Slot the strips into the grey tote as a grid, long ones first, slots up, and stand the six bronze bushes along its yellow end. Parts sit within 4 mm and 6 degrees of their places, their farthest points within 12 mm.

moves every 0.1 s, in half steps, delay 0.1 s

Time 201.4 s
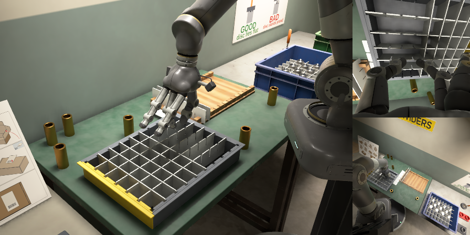C530 R502630475490599490434486427024t500475676i530622659m500523678r470622660e578494463

R517500604500500500500r500502498
R519500602i500501499
R518500602499500502500
R518500602
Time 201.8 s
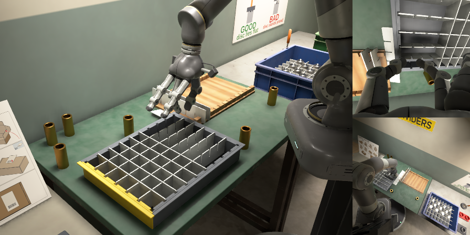C530 R506630498490599489434485426024t500475676i530624657m500523678r470625657e577496470

R518502602
R518502600500500500500
R517502597
R516506590500502500500
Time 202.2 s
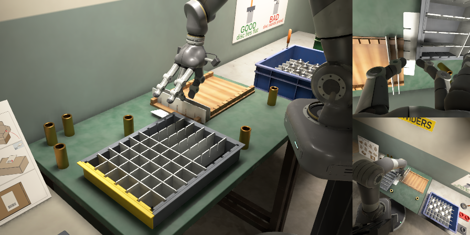C530 R510631520489599488434483426024t500475676i530624657m500523678r470625657e575499480

R513514574
R510520556500500500500
R504520532
R502516512
